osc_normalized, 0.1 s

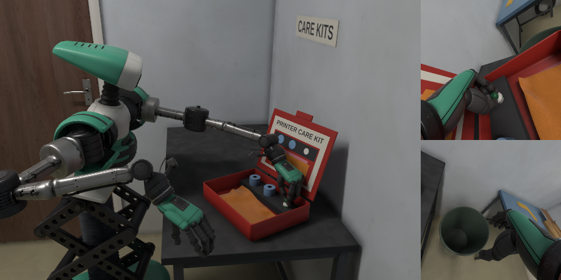R 428 -467 161, 8 -2 -100, 94 -34 9, 70, tips 15 4 125, 21 89 125, 4 90 126, -12 90 122, -28 92 108. L 716 -78 60, 8 -8 -99, -66 75 -12, 1, tips 15 -32 124, 26 -54 127, 5 -41 119, -10 -43 56, -22 -42 51. Base. Camera 532 -1169 716, -8 93 -37, 100 8 0

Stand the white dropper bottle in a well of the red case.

[0.000, 0.000, 0.000, 0.000, 0.000, 0.000, -0.45, 0.000, 0.000, 0.000, 0.000, 0.000, 0.000, 0.000, 0.000, 0.000, 0.000, 0.000, 0.000, 0.000, 0.000, 0.000, 0.006, 0.005, 0.007, 0.000, 0.000, 0.000, 1.00, -0.020, 0.075, 0.025, 0.025, -0.080, 0.037, 0.000, 0.000, 0.000, 0.000, 0.000, 0.000, 0.000, 0.000, 0.000, 0.000, 0.000, 0.000]
